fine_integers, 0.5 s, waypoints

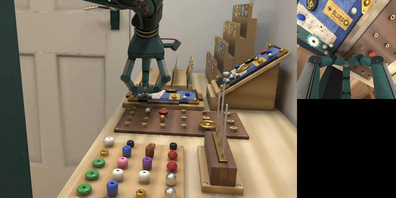R 230 -62 41, -1 -1 -100, -43 -90 1, 12, tips 0 -14 136, 12 7 136, -13 7 136. Base. Camera -111 -777 248, 42 86 -27, 90 -44 2
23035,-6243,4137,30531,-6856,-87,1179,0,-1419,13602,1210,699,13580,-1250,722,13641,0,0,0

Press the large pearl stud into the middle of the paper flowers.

26770,2255,3424,31382,327,43,0,0,-1137,13498,908,497,13378,-750,522,13341,1,1,-1
